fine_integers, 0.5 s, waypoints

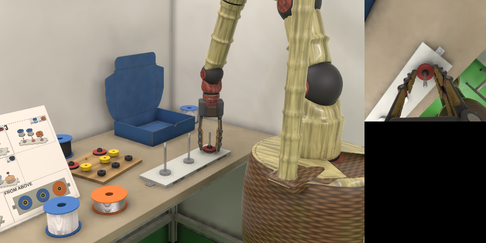R 509 -88 44, -1 0 -100, -63 -77 0, 50. Base. Camera -512 947 596, 72 -63 -30, -66 -76 1
50883,-8777,4385,-29566,10563,104,4989,0,0,0

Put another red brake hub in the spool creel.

50877,-8773,4387,-29570,10567,133,6404,-16,18,1
